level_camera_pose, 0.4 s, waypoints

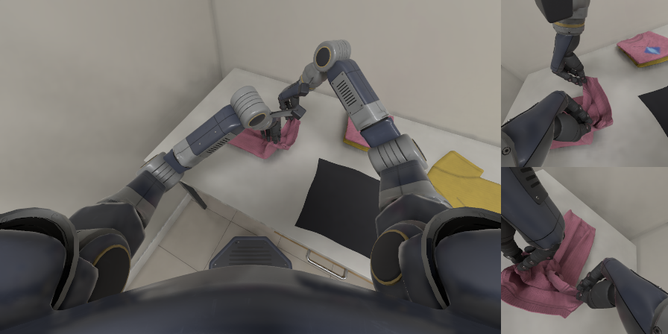R 149 457 485, 20 97 -11, -80 23 55, 0, tips 15 39 126, 22 52 126, 5 54 126, -12 47 122, -28 49 109. L 89 458 373, 24 96 -14, -25 -8 -97, 0, tips 13 -42 125, 22 -51 126, 4 -52 125, -13 -47 122, -27 -49 109. Base. Head 0 60. Camera 1388, 0 87 50, 100 0 0
R537614371520597489420523555000t500500500i500500500m500500500r500500500l500500500 L522614343524596486475492403000t500500500i500500500m500500500r500500500l500500500 B500500500 E500500

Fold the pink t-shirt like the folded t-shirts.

R537616371520597489420523555000t505539479i497477489m500487494 L522616343t507464481i497520490m501510495 E500499
